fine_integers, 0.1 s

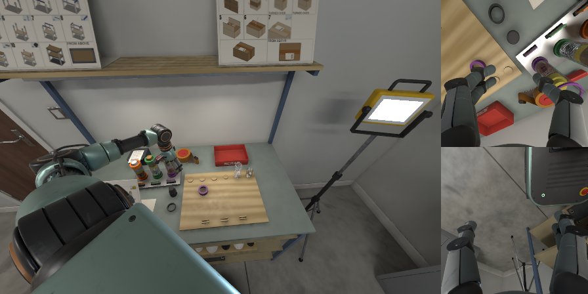R 74 -278 625, 14 -4 -99, 5 100 -4, 126, tips 0 -75 146, 12 74 147, -12 74 147. L 386 553 1050, 1 0 -100, 1 100 0, 62, tips 0 40 145, 12 -39 146, -12 -39 147. Base. Head 35 43. Camera 119 49 1682, 60 42 -69, 57 -82 0
7388,-27780,62462,649,30000,-600,12610,0,-7489,14559,1151,7366,14673,-1152,7365,14673,38598,55343,104987,226,31359,-6,6233,0,4017,14529,1151,-3909,14633,-1152,-3944,14668,0,0,0,6122,7553

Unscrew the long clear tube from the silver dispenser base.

7359,-27770,62469,651,30003,-595,12610,0,-7487,14560,1152,7360,14675,-1151,7360,14675,40962,57612,108282,6108,30813,75,6266,0,3988,14515,1152,-3901,14615,-1152,-3980,14671,2,-2,-1,6101,7553
